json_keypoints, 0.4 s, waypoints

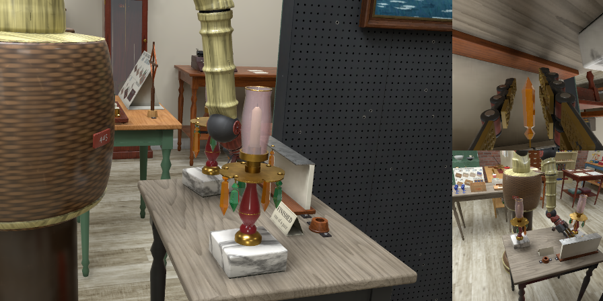R 419 550 70, 25 74 -63, -95 32 0, 31. Base. Camera 683 -865 524, -25 93 -26, 96 27 6
{"arm": {"points": [388.7, 461.0, 145.3, 443.3, 541.4, 70.4, 395.0, 557.8, 70.2]}, "base": [0.0, 0.0, 0.000]}

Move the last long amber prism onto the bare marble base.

{"arm": {"points": [399.2, 494.0, 140.0, 449.5, 575.8, 65.1, 409.7, 589.3, 64.9]}, "base": [0.0, -0.5, 0.000]}
